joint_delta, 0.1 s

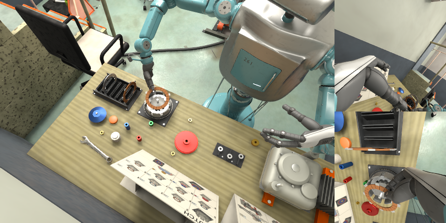R joints 54 86 -68 100 121 -44 113, 472 -365 114, 49 84 -24, -12 -21 -97, 0, tips 15 41 123, 22 53 125, 6 53 124. L joints 55 29 5 118 83 -82 68, 481 153 464, -8 -96 -26, -99 10 -7, 96, tips 15 12 123, 21 -106 124, 4 -106 125. Torso joints 262. Base. Camera 855 53 977, -34 -28 -90, -63 78 -1

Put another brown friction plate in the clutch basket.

R500500500500500500500501t505536479i497480490m499482489 B500500500
